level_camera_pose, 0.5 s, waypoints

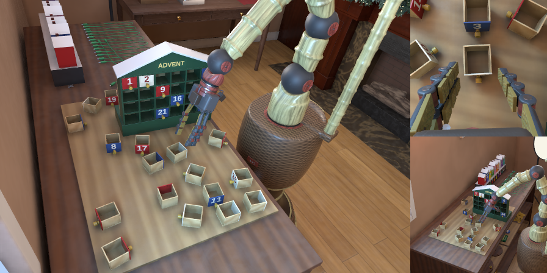R 5 679 787, -32 91 -26, -63 0 78, 59. Camera 778, 7 65 76, 99 -11 0
R501670447468591474437500578059

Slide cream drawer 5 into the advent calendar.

R499680445468591473436501577059
